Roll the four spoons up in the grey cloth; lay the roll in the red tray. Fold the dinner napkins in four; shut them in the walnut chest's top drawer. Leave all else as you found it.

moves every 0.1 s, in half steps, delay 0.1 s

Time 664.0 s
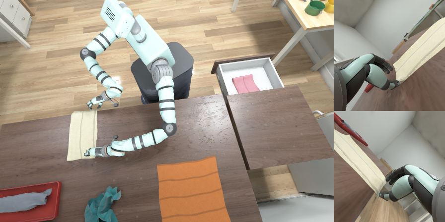C567 R370731358448583482421445472031t513518605i518561605m504561605e367689430 L381731284445583492583555511030t513482605i518440605m503439605e492708315

R501472530501494494500 L509470524501494492500
R494466536503492495500 L506464529501492489500
R488464539503492495500 L503462532503492487500
R485466541502492493500 L500462534504492489500
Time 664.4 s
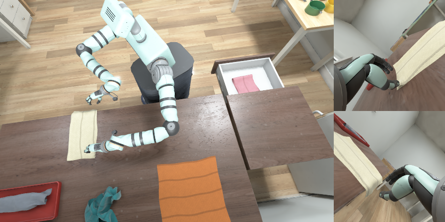C567 R369726364453586480421449467031t513518605i518561605m504561605e362685435 L383726289452587491586549516030t513482605i518440605m503439605e495699313

R482466541502492493500 L498466538502492490500
R478472542502492496500 L496472548502490493500
R472480544499494498500e468486552 L493478560503490497500
R466488547497494500500 L490486573501490502500
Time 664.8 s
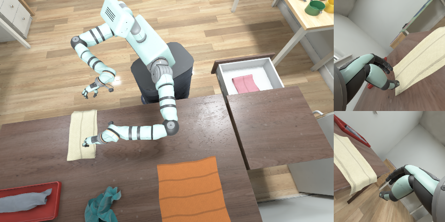C567 R365720373457588478421452462031t513518605i518561605m504561605e354680445 L382720298459590489587543523030t513482605i518440605m503439605e495694312

R463494549497492500500 L487492581501488504500
R460496549496492501500 L484496584504488507500
R460496549496494501500 L483496587504488507500
R460496549496494501500 L485494585501488507500
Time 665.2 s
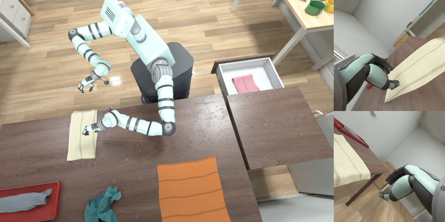C567 R356719383459587473424451459031t513518605i518561605m504561605e347679460 L379719315456589487583546531030t513482605i518440605m503439605e491701313

R460496549494494499500e483490579 L485494585501488507500
R460494549494494499500e488486580 L485496585501488507500
R459494547496492501500e494488580 L485496585501488507500
R460496546496492501500e498490579 L487496581501490507500
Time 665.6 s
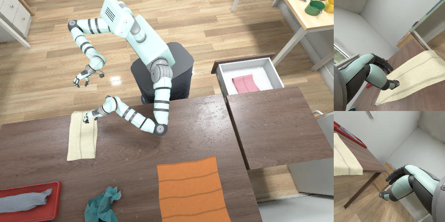C567 R347718393460586467426449456031t513518605i518561605m504561605e343678478 L376718333453586483577550539030t513482605i518440605m503439605e480712316

R465496545496494501500 L487496576502490506500
R471496537496496501500 L490494563502490506500
R479496525497496500500 L493496545
R490496513 L498498525498498501500
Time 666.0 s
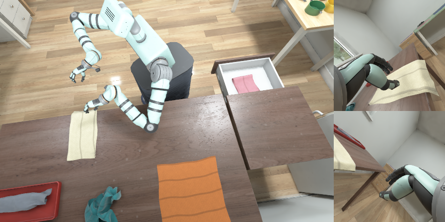C567 R340718402461584463428447455031t513518605i518561605m504561605e343676494 L373718348450584481572553545030t513482605i518440605m503439605e465723323

R498496504 L500498510500498500500
hold
L502498499
hold
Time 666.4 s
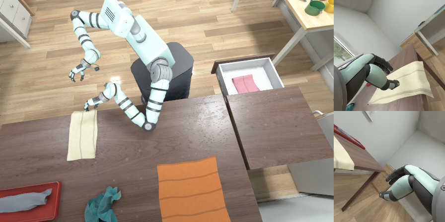C567 R339718403462584463429447454031t513518605i518561605m504561605e344675497 L372718350450584480571553546030t513482605i518440605m503439605e462725325

hold
hold
R502498499 L504498499
R503498497
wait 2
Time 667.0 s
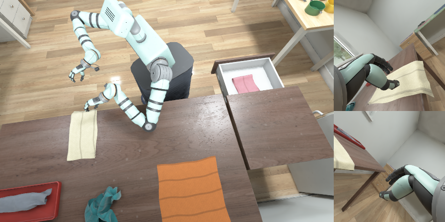C567 R339718403462584463428447454031t513518605i518561605m504561605e344675497 L372718350450584480571553546030t513482605i518440605m503439605e463725325

R501496502
hold
B500497503
B501491509
B502483516
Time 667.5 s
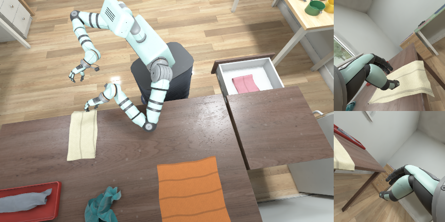C567 R339718402462584462429447454031t513518605i518561605m504561605e343675497 L373718350450584480571553546030t513482605i518440605m503439605e463725325

L498498504 B502477523
B502471529
B503465534
B504459539
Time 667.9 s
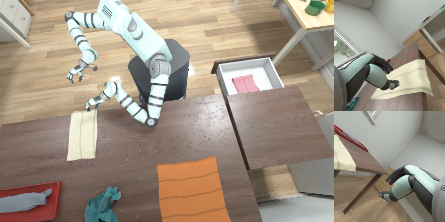C567 R336718401465584460433447448031t513518605i518561605m504561605e335675495 L374718351452584476567553552030t513482605i518440605m503439605e465725332

B505454545
B506449550
B507444554
B508440558
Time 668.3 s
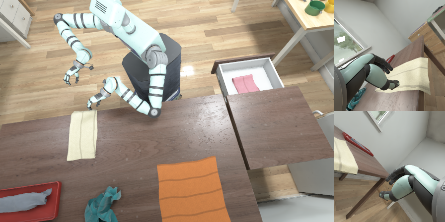C567 R331718397471584455441447439031t513518605i518561605m504561605e317675491 L376718353456584469559553561030t513482605i518440605m503439605e469725347

B508437562
B509435564
B509432566
B509431568
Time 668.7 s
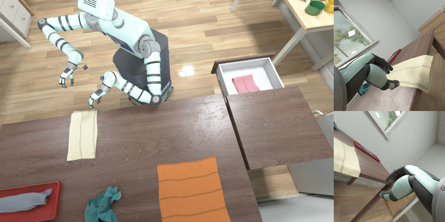C567 R325718392480584450453447429031t513518605i518561605m504561605e294675481 L377718357463584461546553571030t513482605i518440605m503439605e470725369

B509430569
B510429569
B510429569
B509431569
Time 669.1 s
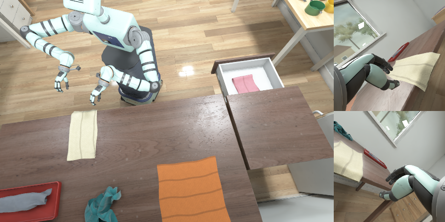C567 R319718384491584447470447421031t513518605i518561605m504561605e270675465 L378718362472584454530553579030t513482605i518440605m503439605e466725392

B509432567
B509434564
B508437562
B508440559
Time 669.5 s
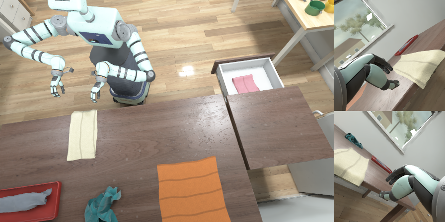C567 R316718376502584446486447416031t513518605i518561605m504561605e251675445 L378718366482584450513553584030t513482605i518440605m503439605e458725414

B507444555
B506449550
B505454546
B505458541
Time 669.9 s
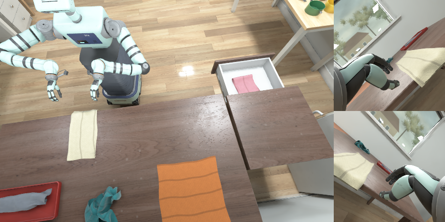C567 R314718369511584448500447415031t513518605i518561605m504561605e239675425 L377718369490584447500553585030t513482605i518440605m503439605e448725430

B504464535
B503470529
B502476523
B501483517
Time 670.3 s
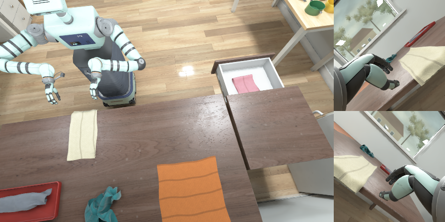C567 R314718364517584449509447416031t513518605i518561605m504561605e233675412 L376718371496584447491553584030t513482605i518440605m503439605e440725440

B501490510
B501496504
hold
hold
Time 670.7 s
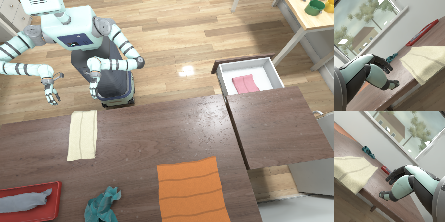C567 R314718363518584449511447416031t513518605i518561605m504561605e231675407 L376718371497584446488553584030t513482605i518440605m503439605e437725443

hold
hold
hold
hold
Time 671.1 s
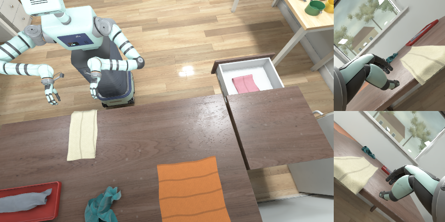C567 R315718363518584449511447416031t513518605i518561605m504561605e231675407 L377718371497584446488553584030t513482605i518440605m503439605e437725443

hold
R504502505496500498500t500495500i500505500m500505500 L497502503496500501500t500506500i500494500m500494500
R508510506490498498500t500490500i500511500m500511500 L491510505490502500500t500511500i500488500m500489500
R513522510483498496500t500489500i500511500m500511500 L484520506483504501500t500511500m500489500
R520530512478496492500 L478530505477504501500
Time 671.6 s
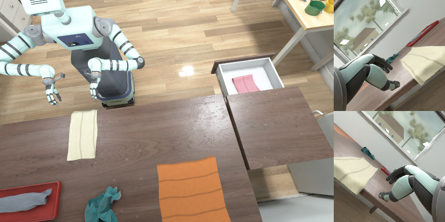C567 R315719363519582447511444418039t513514605i518565605m504565605e232678407 L376719372497582444489556582040t513486605i518435605m503434605e437726444

R523536515474496490500 L474536506473504502500
R523538515472496492500e525566490 L472538507471506503500
R523538512472496492500e528562493 L474538506470506501500
R523540509471496490500e529560494 L476538502470506501500
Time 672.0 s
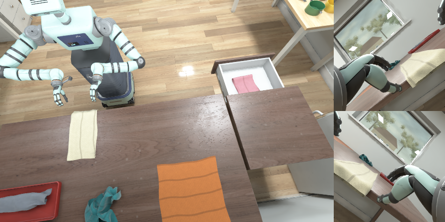C567 R320727365525570433510429430054t512506605i518572605m503573605e236691404 L370727372493570429491570570053t513494605i518428605m503427605e437732450

R524540504471494490500e529558497 L476538496470508501500
R524538498472494492500e524560504 L478538492469508500500
R522536495471494493500e522562511 L480536488470506499500
R519534492472494495500e521560513 L483534486472506500500
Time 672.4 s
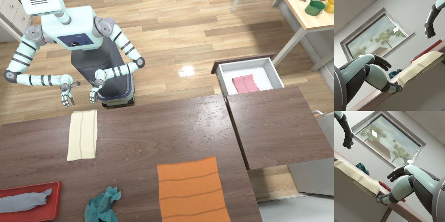C567 R326736365532552421507415447054t513506605i518572605m503573605e242705404 L365736371489552415493585553054t513494605i518428605m503427605e435737454

R517530486476494494500e519552513 L487528482474504500500
R515522480481496495500e516540510 L492520478479504499500
R510512474485498497500e514528507 L497510471486502499500
R506504469490498498500 L503504469490500498500
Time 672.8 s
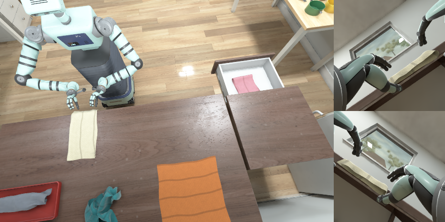C567 R330742362537535414505407464054t513506605i518572605m503573605e246716407 L362742366486535407495593536054t513494605i518428605m503427605e430740453

R503500469494500499500 L504500471493500498500
R503498472497500500500 L504498473
R504498476497500500500 L504498476498500501500
R502496480 L503496479
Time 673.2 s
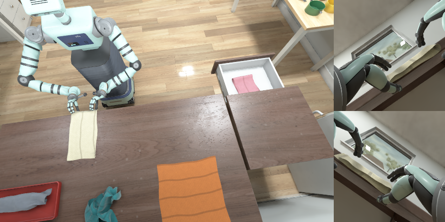C567 R331744355537530412504405469054t513506605i518572605m503573605e248718407 L362744359486530406496595531054t513494605i518428605m503427605e428740450

R501496486e503506503 L503496485
R501496492e499510506 L501496492
hold
hold
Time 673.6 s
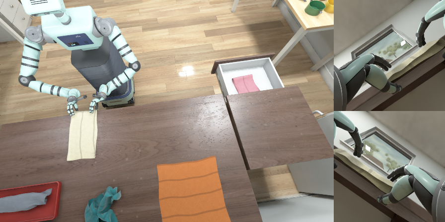C567 R332743351537530412504405470054t513506605i518572605m503573605e249719407 L363744355486530406496595531054t513494605i518428605m503427605e426739448

hold
R501494504497500500500t500505500i500495500m500495500 L500494503497500500500t500495500i500506500m500505500
R501492507494500499500 L499492506493500498500
R499492508493500498500i500495500m500495500 L499492508493500498500m500505500
R498492507493500498500t500504500i500495500m500495500 L499492508494500499500t500496500i500505500m500505500
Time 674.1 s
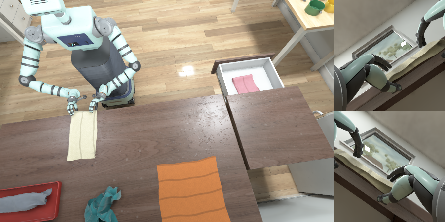C567 R332743351537528411504404472048t513509605i518569605m504569605e249719407 L363743355486528405496596528047t513491605i518432605m503431605e426739448

R498492507494500499500t500504500i500495500m500495500 L499492508494500499500t500496500i500505500m500505500
R499492506t500504500i500495500m500495500 L498492507494500499500t500496500i500505500m500505500
R499492506t500504500i500495500m500495500 L499492506497500500500t500496500i500504500m500505500
R499492506t500504500i500495500m500495500 L501492504503500500500t500496500i500504500m500505500e503492495
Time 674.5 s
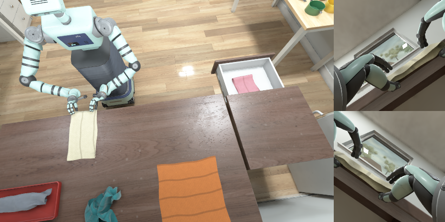C567 R331742352537524411503403475038t513513605i518564605m504564605e249720408 L363742356486524404497597525037t513486605i518438605m503436605e426740448

R498492504503500500500t500504500i500495500m500495500 L501492504t500495500i500504500m500505500
R498492504t500505500i500495500m500495500 L498492504t500495500i500504500m500505500
R499492506t500505500i500495500m500495500 L498492504503500500500t500495500i500504500m500505500
R501492504503500500500t500505500i500495500m500495500 L499492506t500495500i500504500m500505500
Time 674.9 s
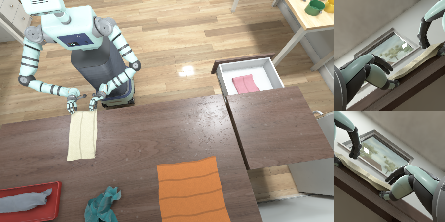C567 R331741353537526411503404474027t513518605i518558605m504558605e248719408 L363741357486525404497597526027t513482605i518442605m503442605e427739448

R501492504506500501500t500505500i500495500m500495500 L499492506506500501500t500495500i500504500m500505500
R499494506508500501500t500505500i500495500m500495500 L499492506508500501500t500495500i500504500m500505500
R499494506510500502500t500505500i500495500m500495500 L499494506510500502500t500494500i500504500m500505500
R498492504510500502500t500506500i500495500m500495500 L499494506510500502500t500494500i500504500m500505500
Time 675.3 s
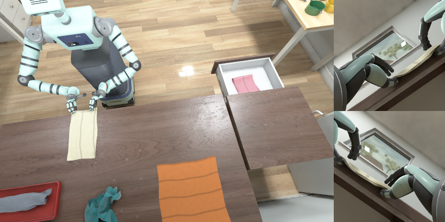C567 R331740354537529412504405470016t513523605i518552605m504552605e247718407 L362740358486530405496595530016t513476605i518447605m503448605e428738449

R499492506508500501500t500506500i500494500m500495500 L499494506508500501500t500494500i500504500m500505500
R499494506508500501500t500506500i500494500m500495500 L499494506508500501500t500494500i500504500m500506500
R498496504508500501500t500506500i500494500m500495500 L500494503508500501500t500494500i500505500m500506500
R498494504508500501500t500506500i500494499m500494500 L500494503508500501500t500494499i500505500m500506499
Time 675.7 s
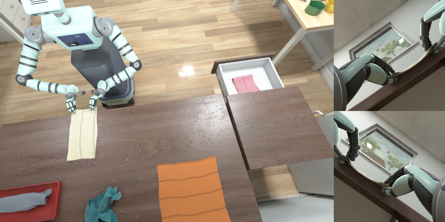C567 R331739355537536414505407463003t513530605i518545606m504546606e246716407 L362740359486536408495593537004t513469605i518452605m503454606e429738449

R500492503508500501500t500506500i500494498m500494500 L500492503508500501500t500493499i500505500m500506499
R501492502507500502500t500507499i500496498m500496499 L500492503508500501500t500492499i500506499
Rt500511497i499492498m500496498 Lt500496499i500507498
R498494501502500499500t501517494i498489496m500495497 Li500508498
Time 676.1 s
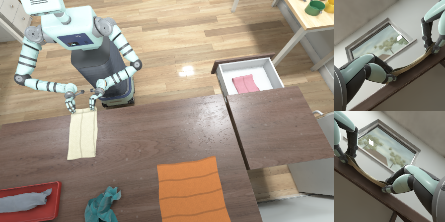C567 R331739355536542417506410457000t513531606i519543606m503542607e245715407 L362739359485542410494590543000t513468606i518454606m503458607e430737449

R498496501t501520492i498487495m501494496 Lt500489497i499506498m501505497
Lt501483495i499508497m501507497
Ri497488495m501493497 Lt501479493i498510496m501508496
hold
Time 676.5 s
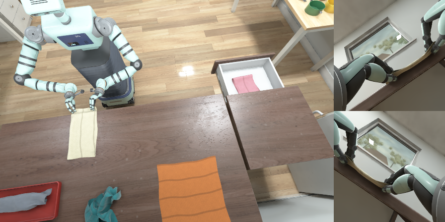C567 R331739355537542417505410457000t513531606i522540605m504542606e244715407 L362739359486542411494590544000t513469606i518456606m503458607e430737449

hold
Lt502480493
R500494503m500493496 L498494501
R498488501503500500500 L500488500503500500500
R500482500506500501500e498480491 L501480502506500501500
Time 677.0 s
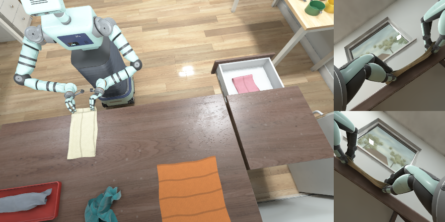C567 R331738355537543417505410456000t512531606i522539605m504542606e244715407 L362739359486543411494590544000t512468606i516455606m503458607e430737449

R501474502507500502500 L500472503507500502500
R500464500510500502500 L500464500510500502500e507480484
R502454499513500503500 L500456497511500501500e509474477
R500448497515500503500 L500448497514500501500
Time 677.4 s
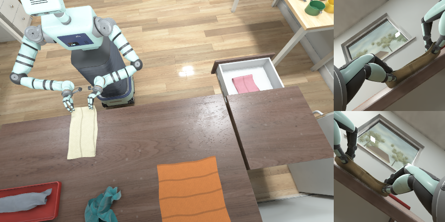C567 R331733355536549420506414450000t512531606i522539605m504542606e243710405 L362732359485548414493586550000t512468606i516455606m503458607e431735447

R500442497517500502500 L500442497517500502500
R502434496517500502500e494448489 L499436496517500502500
R502432493515500503500e495442488 L499432493517500502500
R501430492517500502500e497442490 L502428490517500502500
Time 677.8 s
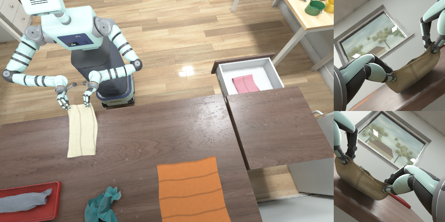C567 R332720353535559427508421440000t512531606i522539605m504542606e241700403 L362720357484559421492579560000t512468606i516455606m503458607e432729442

R501428492517500502500e496442493 L502428490517500502500e499454462
R502424490515500503500e501440494 L501426492517500502500e495450463
R502424490517500502500e502440496 L501424492517500502500e492450462
R501426492517500502500e502440499 L501426492517500504500e491450464
